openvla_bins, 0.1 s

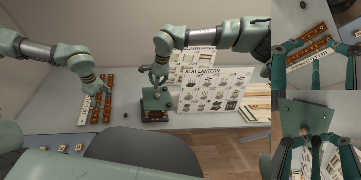R 113 -31 541, 0 64 77, 30 -73 61, 20, tips 0 -17 146, 16 9 146, -16 9 146. L -186 49 516, 0 64 77, 5 77 -64, 62, tips 0 39 147, 34 -19 147, -34 -19 146. Base. Head 8 50. Camera 1429, 0 -63 -77

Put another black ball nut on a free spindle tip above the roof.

123 129 134 128 121 117 10 128 128 128 128 128 128 128 128 128 128 128 128 128 128 128 110 128 128 128 128 128 128 128 128 128 128 128 128 128 128
